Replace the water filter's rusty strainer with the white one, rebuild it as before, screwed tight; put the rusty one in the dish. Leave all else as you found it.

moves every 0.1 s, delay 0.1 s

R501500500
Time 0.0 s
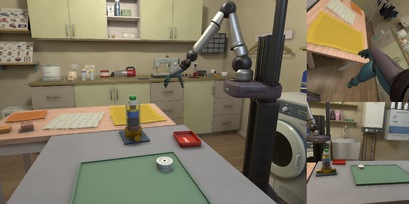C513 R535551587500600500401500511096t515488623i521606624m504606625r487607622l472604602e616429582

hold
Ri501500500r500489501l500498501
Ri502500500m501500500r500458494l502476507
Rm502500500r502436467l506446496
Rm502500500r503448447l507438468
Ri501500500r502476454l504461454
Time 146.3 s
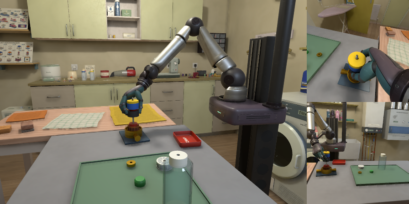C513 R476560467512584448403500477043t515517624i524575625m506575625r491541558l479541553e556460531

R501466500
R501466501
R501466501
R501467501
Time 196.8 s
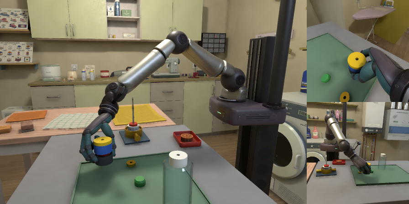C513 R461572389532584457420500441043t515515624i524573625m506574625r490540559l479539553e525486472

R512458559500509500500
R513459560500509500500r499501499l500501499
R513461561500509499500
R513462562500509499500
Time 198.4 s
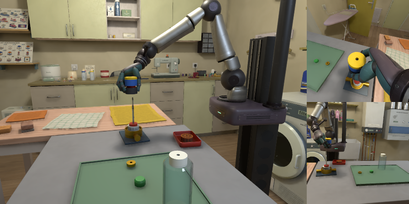C513 R474535464513584447403500475043t515515624i523573625m506574625r490542556l478541551e568447504

R503507509
hold
hold
hold
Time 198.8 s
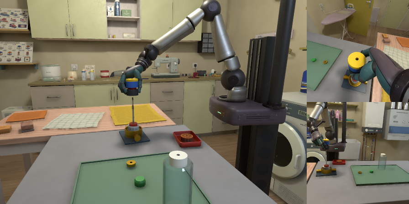C513 R475538467512584447403500477043t515515624i523573625m506574625r490542556l478541551e568447505

R501499501501500500500
R501500501502500500500
R501502501503500500500
R502503500
R502505500
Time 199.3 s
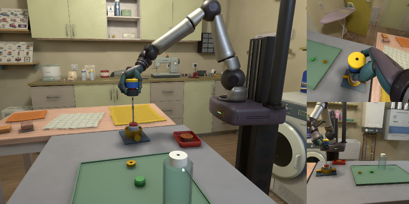C513 R475538467512585449403500477043t515515624i523573625m506574625r490542556l478541551e568447505

R502506500
R501506501
R501506501t504534491r500501500l500501500
R501505501
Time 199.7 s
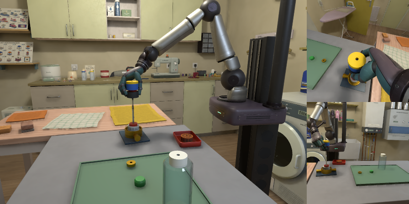C513 R475540467512586450403501477043t515515624i523573625m506574625r490542556l478541551e568447505

R501505500
R501505501
R501503501
hold
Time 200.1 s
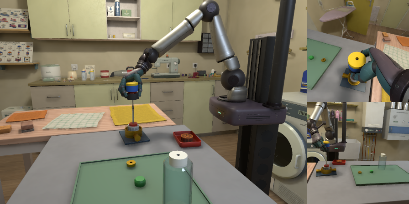C513 R475542467512586450403501477043t516515624i523573625m506574625r490543556l478542551e566447505

hold
hold
R501504501
R501509501
R501514501
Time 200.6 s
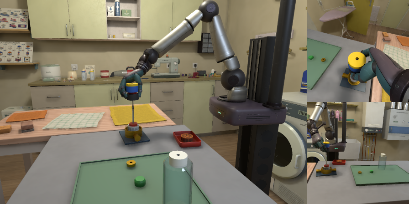C513 R475543467512585450403501477043t516515624i523574625m506574625r490543556l478542551e566448506

R501516501
R501516501
R501517501t502533491
R501516501
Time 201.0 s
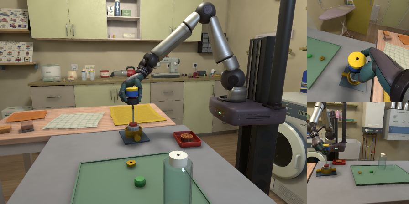C513 R475548467512586450403501477043t516515624i523574625m506574625r490543556l478542551e563449507

R502517501
R502517501
R501517501
R501519501
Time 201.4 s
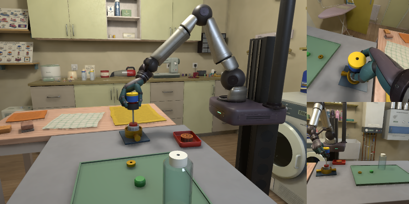C513 R475554467512585450403501477043t517516624i523574625m506574625r490543556l478542551e560451509

R501522501t500533491
R501527501
R501530502
R501528502
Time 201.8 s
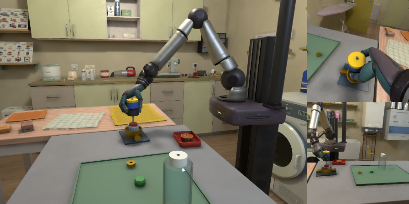C513 R475562467512585450403501477043t516516624i523574625m506574625r490543556l478542551e555454512

R501523502
R501517502
R501512502
R501507502
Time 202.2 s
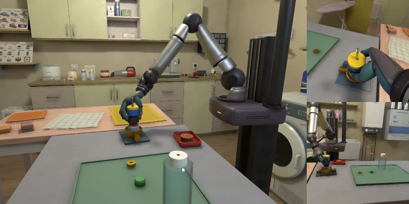C513 R475569467512585450403501477043t515516624i523574625m506574625r490543556l478542551e550459517

hold
hold
hold
R501499501
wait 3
Rt501528493i499486497m499486495
Rt500512498i500494499m500494498
R501500502t500499500i500501500m500501500
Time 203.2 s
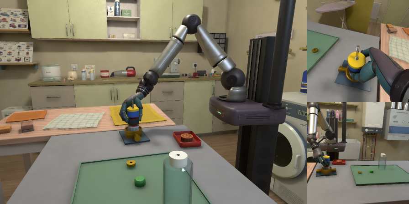C513 R475571467512586450403501477043t515516624i523574625m506574625r490543556l478542551e549460518

Rt500497500i500503500m500503500
Rt500496500i499505500m500504500
Rt499489500i500513500m500512500r500499502l501498502
Rt500492500i500511500r500498506l500499503
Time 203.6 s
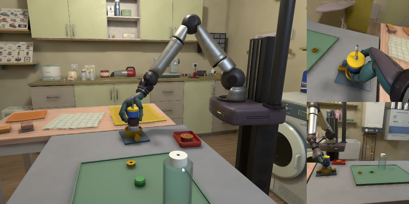C513 R475571467512586450403501477051t516512624i523578625m506578625r490543556l478542551e549460518

Rt500495500i500507500m500508500r500499505l501498506
Rt500501500i500501500m500502500r500499503l500499504
Rt500501500r500500502
R501498500r500500502l500500502
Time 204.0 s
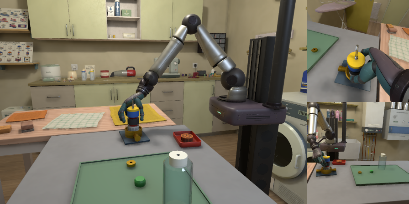C513 R475571467512586450403501477067t515506624i523587625m506587625r490541561l478540556e549460518

R501492500r500500502
R501483500r500500502
R501471500r500500502l501500501
R501459500r500500502
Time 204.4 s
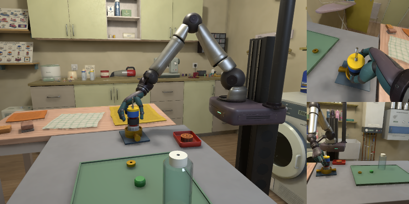C513 R475568467512585450403501477066t515506624i523587625m506587625r490541564l478540558e550459517

R501451501l500500501
R502447500r500499501l500499501
R501446501
R501446499
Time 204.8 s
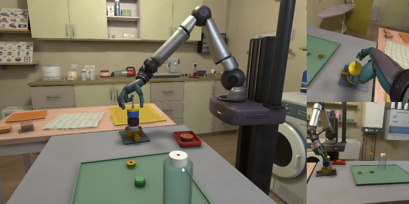C513 R475553467512586450403501477066t515506624i523587625m506587625r490540566l478539559e559452510

R501451488503496501500
R503458473506491502500
R503477456509487503500
R504498445511485504500
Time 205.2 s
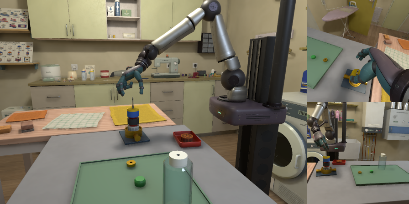C513 R475537462514588454404500472066t515506624i523587625m506587625r490540566l479539560e568447504

R505516439512484505500
R505527438511483505500
R505533440511483506500
R505536441510484506500
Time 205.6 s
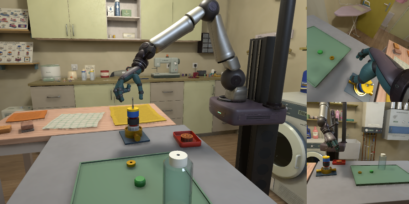C513 R477543443517593468411501455066t515506624i523587625m506587625r490540566l479539560e564448498

R505538443510484507500
R506540444510484508500
R506541445510484508500
R506542446509484508500
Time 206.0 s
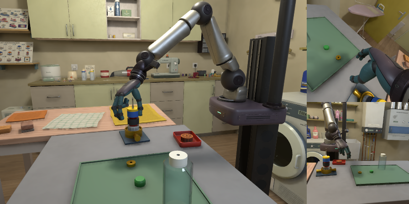C513 R478556425514598483420501439066t515506624i523587625m506587625r490540566l479539560e554453490

R506542447508484509500
R505543450508484509500
R505540456507486508500
R505535463506488507500
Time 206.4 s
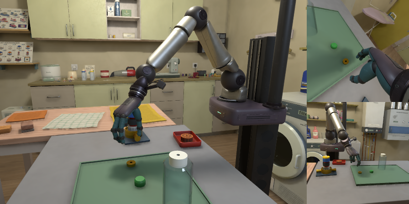C513 R479570408507600494433501426066t515506624i523587625m506587625r490540566l479539560e546460478

R504527473504491506500
R503520482502494505500
R502512490501496503500
hold
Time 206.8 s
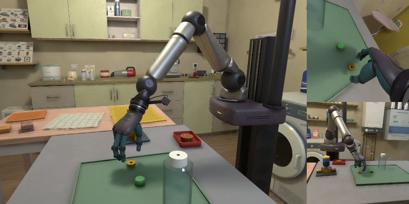C513 R480579399501600500441500420066t515506624i523587625m506587625r490540566l479539560e541467469

hold
hold
hold
R501504501t500504500i500497500m500496500
R502509501t500502500i500498500
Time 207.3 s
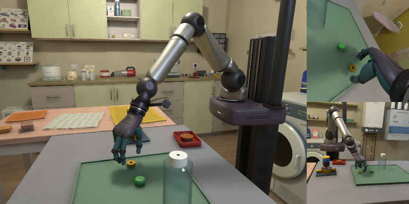C513 R480580398500600500442500419066t515506624i523587625m506587625r490540566l479539560e540468468

R502513501t500509500i500496500m500496500r500500499l500501499
R501514501t500504500i500496500m500496500r500500501l500501500
R501513501t500504500i500495500m500495500
R500510501t500504500i500495500m500495500r500500501
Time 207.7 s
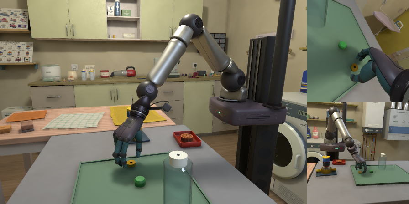C513 R480584398500600500442500419056t515512624i523583625m506583625r490540565l478539559e538470468

R501506501i500495500m500495500
Rt500504500m500497500
Rt500510499i500495499m500495499r500500499l501500499
Rt500501500i500499500m500499500l501499500
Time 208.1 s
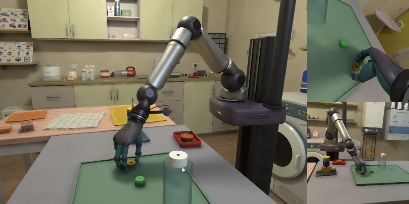C513 R480587398500600500442500419046t515516624i523577626m506577625r490540566l478540560e537472468

Rm500501500
hold
Rt500504500i500495500m500495500
Rm500495500
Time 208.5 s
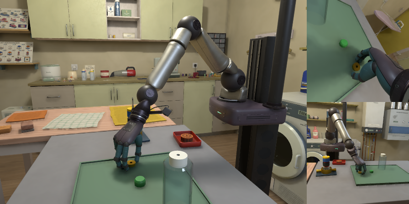C513 R480587398500600500442500419044t515518624i523576625m506576625r490540566l479539559e537472468

Ri500495500
Rt500504500i500495500m500495500
Rt499504500i500495500
Ri500495500m500495500
